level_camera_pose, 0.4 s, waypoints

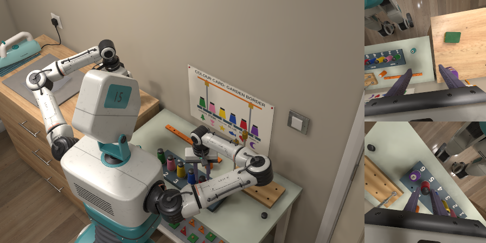R 3 1439 1109, 0 100 0, -100 0 2, 36. L -339 1226 1417, 6 100 7, -74 0 67, 90. Base. Camera 1554, -4 70 71, 100 6 0
R501860527500600500400500502036 L415807604506600507426500567090 B500500500

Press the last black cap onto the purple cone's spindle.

R510853523500600500400500507044
